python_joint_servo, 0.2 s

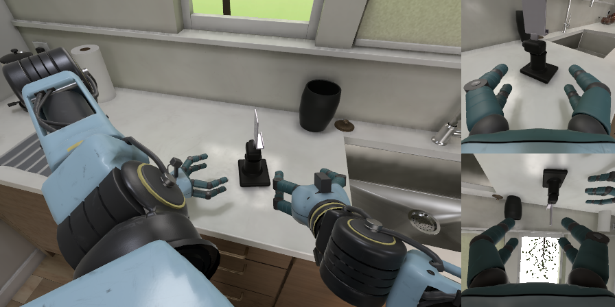R joints 93 -3 -99 109 31 -53 -16, 363 259 257, 45 74 -50, -87 49 -7, 69, tips 19 -43 131, 19 43 131, -19 43 131, -19 -43 131. L joints 34 106 -119 113 88 73 80, 284 503 97, 98 6 -18, 6 -100 0, 92, tips 18 54 131, 19 -54 131, -19 -53 131, -19 54 131. Torso joints 832. Camera 93 74 621, 37 62 -69, 86 -51 0
right.servo_j([1.632, -0.044, -1.721, 1.899, 0.541, -0.928, -0.273])
right.gripper.move(0.069)
right.move_thumb(0.019, -0.043, 0.131)
right.move_index(0.019, 0.043, 0.131)
right.move_middle(-0.019, 0.043, 0.131)
right.move_ring(-0.019, -0.043, 0.131)
left.servo_j([0.599, 1.849, -2.075, 1.970, 1.544, 1.276, 1.401])
left.gripper.move(0.092)
left.move_thumb(0.018, 0.054, 0.131)
left.move_index(0.019, -0.054, 0.131)
left.move_middle(-0.019, -0.053, 0.131)
left.move_ring(-0.019, 0.054, 0.131)
torso.move(0.832)

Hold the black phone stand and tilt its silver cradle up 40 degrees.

right.servo_j([1.632, -0.045, -1.720, 1.897, 0.543, -0.927, -0.274])
right.gripper.move(0.070)
left.servo_j([0.587, 1.874, -2.088, 1.982, 1.520, 1.298, 1.413])
left.move_thumb(0.018, 0.054, 0.130)
left.move_middle(-0.019, -0.054, 0.131)
